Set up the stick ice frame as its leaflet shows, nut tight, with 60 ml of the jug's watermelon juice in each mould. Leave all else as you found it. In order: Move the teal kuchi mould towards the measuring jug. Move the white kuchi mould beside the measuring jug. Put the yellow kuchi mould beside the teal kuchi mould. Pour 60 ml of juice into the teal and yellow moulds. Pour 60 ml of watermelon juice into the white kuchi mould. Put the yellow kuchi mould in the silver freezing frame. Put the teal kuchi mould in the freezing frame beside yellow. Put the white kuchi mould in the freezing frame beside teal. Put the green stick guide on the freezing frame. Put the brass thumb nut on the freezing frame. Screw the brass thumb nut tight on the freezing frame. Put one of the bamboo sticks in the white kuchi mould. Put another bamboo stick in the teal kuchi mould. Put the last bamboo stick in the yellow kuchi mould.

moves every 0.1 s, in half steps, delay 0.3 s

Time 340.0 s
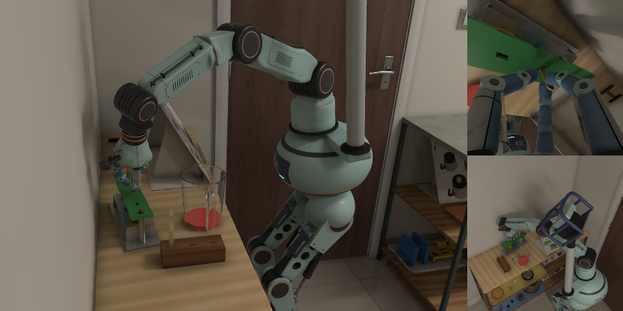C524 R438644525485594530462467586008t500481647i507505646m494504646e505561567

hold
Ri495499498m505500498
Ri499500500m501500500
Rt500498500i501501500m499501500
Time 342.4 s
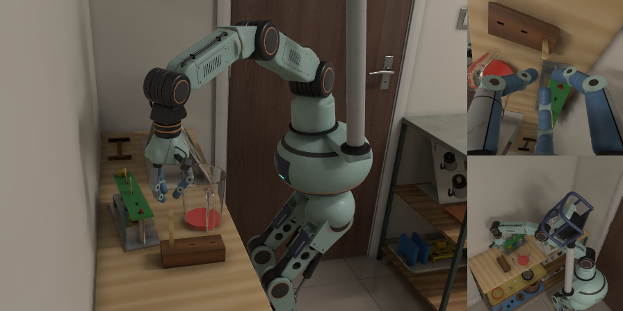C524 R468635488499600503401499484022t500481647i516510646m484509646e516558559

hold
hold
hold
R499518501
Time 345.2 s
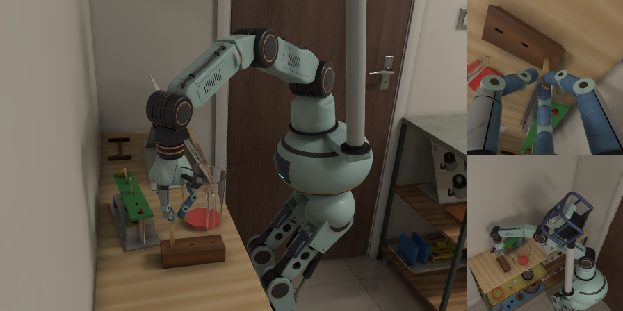C524 R469642487500600501403500477007t500481647i507503646m493503645e515561558

R485432517500538500500
R480440519500550500500
R475448523500556500500
R472456526500558500500
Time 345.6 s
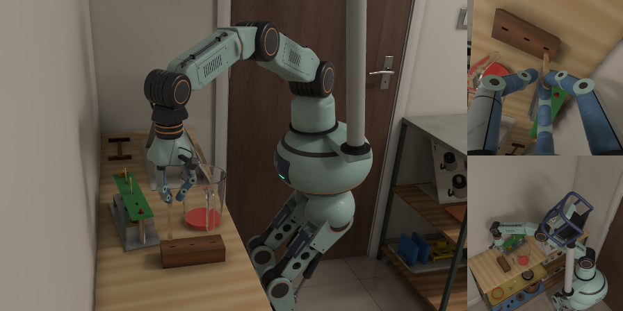C524 R467630489500600501400500493008t500481647i507504646m493504646e516556560

R470466529499558499500
R464476532500558500500
R458486537501556499500
R455494540501556499500
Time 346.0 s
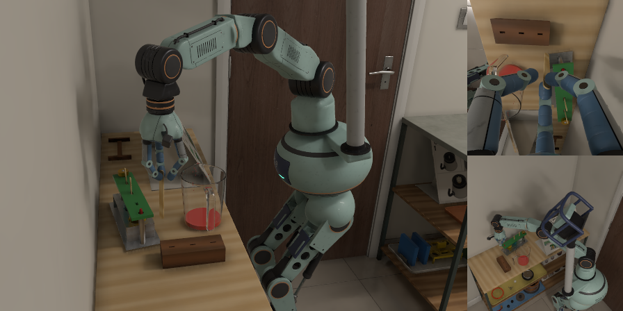C524 R461620495500600500408500540008t500481647i507505646m493504646e514553564

R454498544500556500500
R454498544501556501500
R458500540501554501500
R462506533500546500500
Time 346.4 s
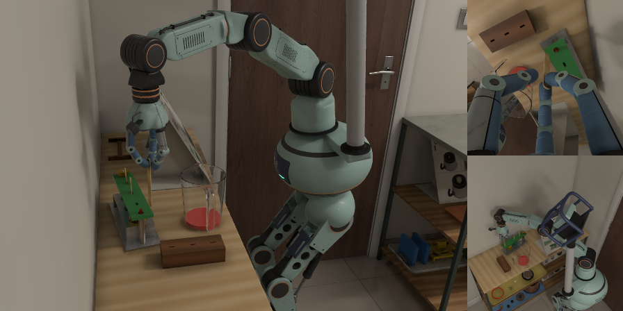C524 R452618503501600501429500571008t500481647i507505646m493504646e510552568

R473512523500532500500
R484518515500520500500
R493514507
hold
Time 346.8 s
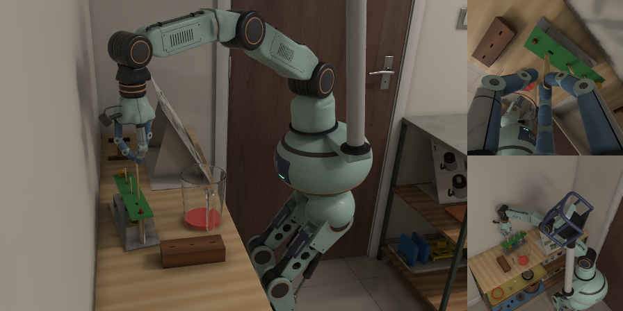C524 R444620511501600501459500591008t500481647i507505646m493504646e506553571

R500500500
hold
hold
R501506501497500500500
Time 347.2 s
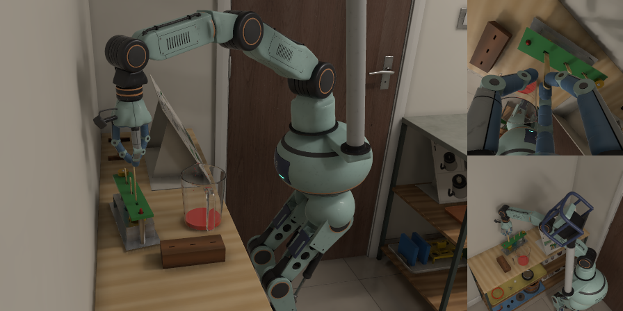C524 R444621512501600501460500592008t500481647i507505646m493504646e505553572

R501512504
R500516503497500500500
R500518500
R500526500
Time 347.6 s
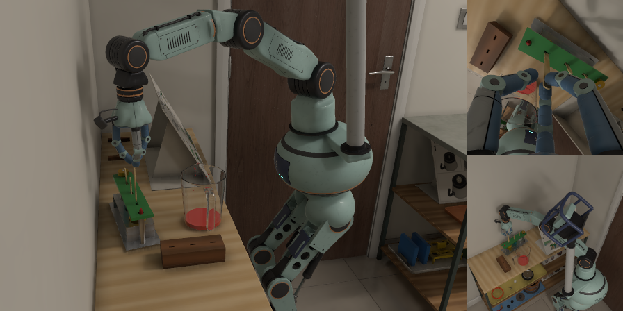C524 R444622512501600499460501592008t500481647i507505646m493504646e506552573

R500534500
R500544500
R500554500
R500558500
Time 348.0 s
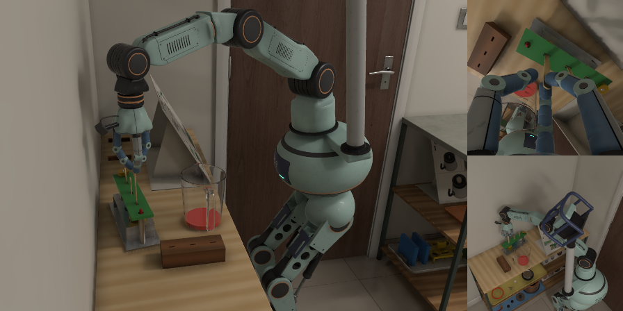C524 R444629512501600499460501592008t500481647i507505646m493504646e505552573

R500554500
R500544500
R500534500
R500518500
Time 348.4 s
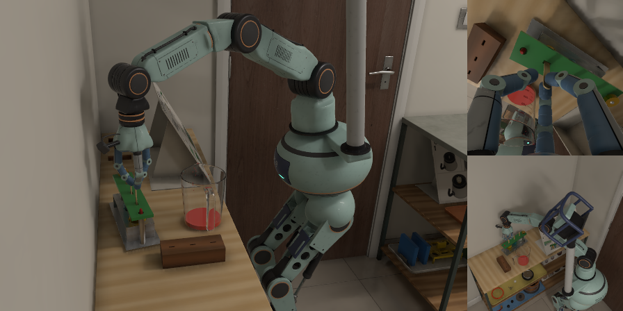C524 R444640512501600499460501592008t500481647i507505646m493504646e504555572

hold
hold
hold
hold
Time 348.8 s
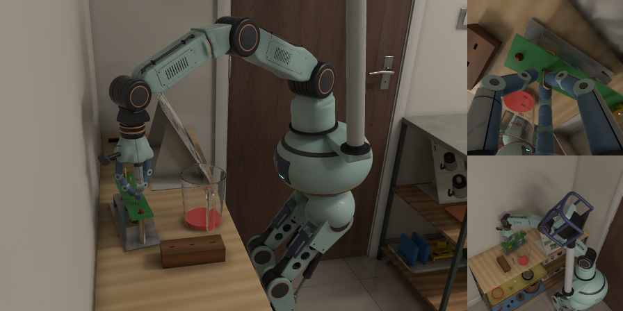C524 R444644512501600499460501592008t500481647i507505646m493504646e503557571

hold
hold
Ri494500497m506500497
Ri498500499m502500499
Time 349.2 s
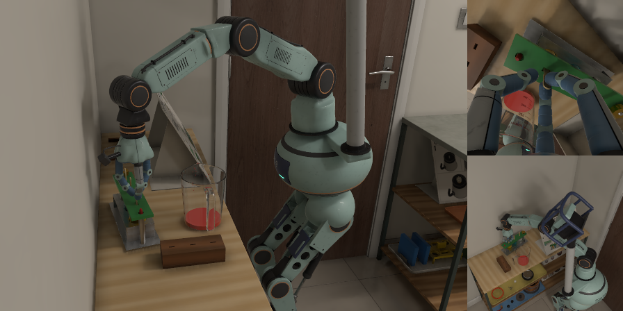C524 R444644512501600499460501592008t500481647i507505646m493504646e503557571

Rt500499500i501500500m499500500
R500496500t500497500i502501500m497501500
R500482500t500496500i503502500m497502500
R501462501t500501500
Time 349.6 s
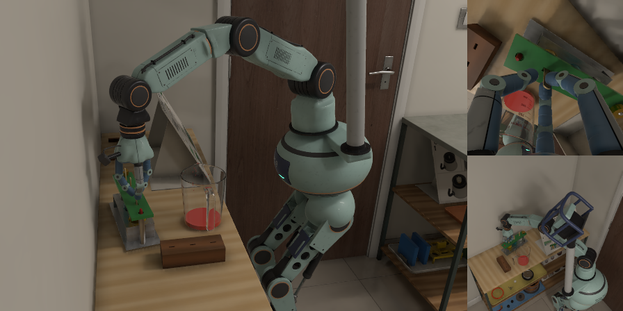C524 R444644512501600499460501592010t500481647i508505646m492504646e503557571

R511440509497500503500i506504500m494504500
R523428522494500506500i506503500
R544436544490500512500m495503501
R564450561485502517500
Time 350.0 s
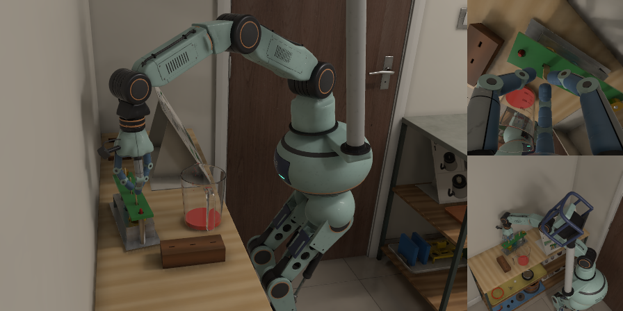C524 R445635513499600497460502592017t500480647i513508646m488507646e505552573

R572460567484502515500
R565466562486500514500
R548476548490500510500
R532484531493500507500m499500500
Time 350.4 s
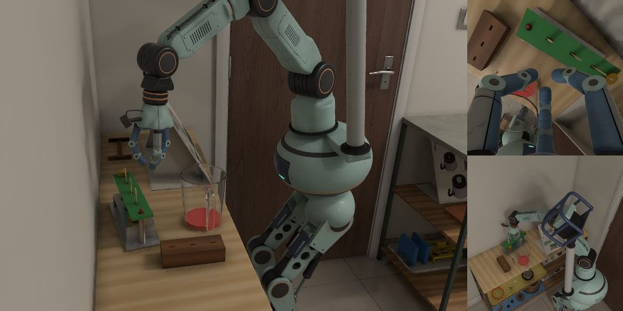C524 R456625524489599488460507592021t500481647i516509646m484509647e519527588

R515494513
R504498504
hold
hold
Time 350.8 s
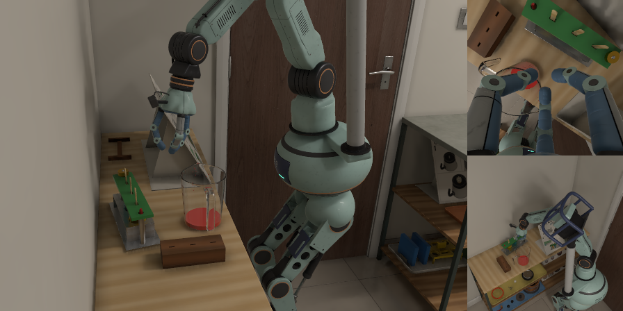C524 R464621531482597481460510591022t500481647i516509646m484509647e528518597

hold
hold
hold
hold
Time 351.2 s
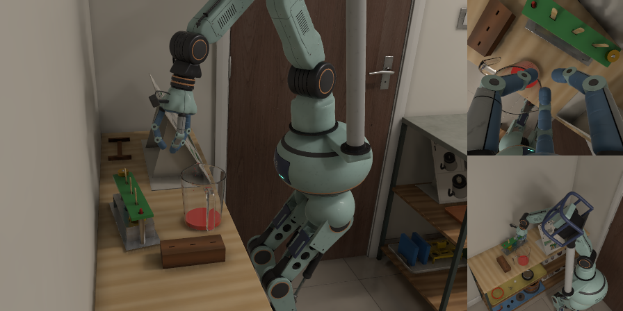C524 R464621531483597482460510591022t500481647i516509646m483509647e528518597

hold
hold
hold
hold
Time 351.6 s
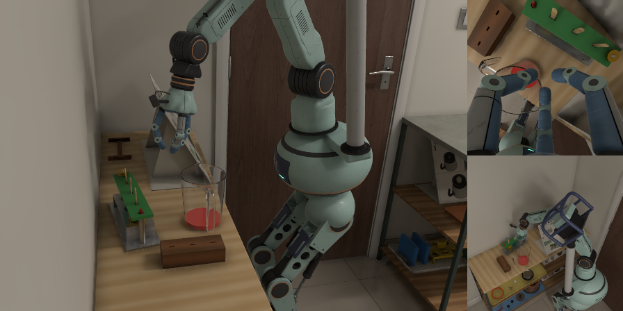C524 R464621531483597482460510591022t500481647i516509646m483509647e528518597

hold
hold
hold
hold
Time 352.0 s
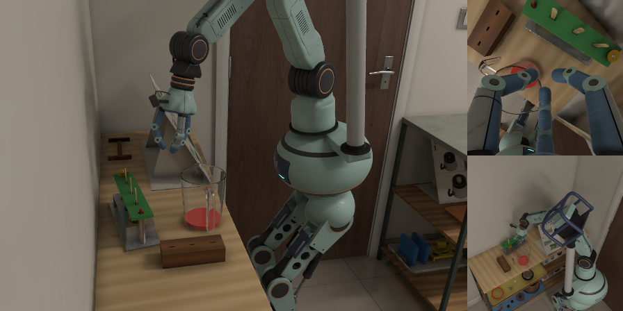C524 R464621531483597482460510591022t500481647i516509646m483509647e528518597

hold
hold
hold
hold
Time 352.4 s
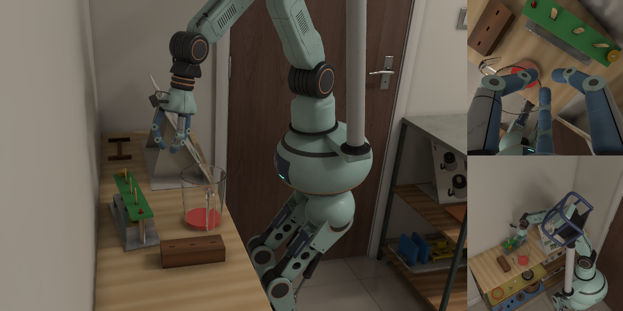C524 R464621531483597482460510591022t500481647i516509646m483509647e528518597

done
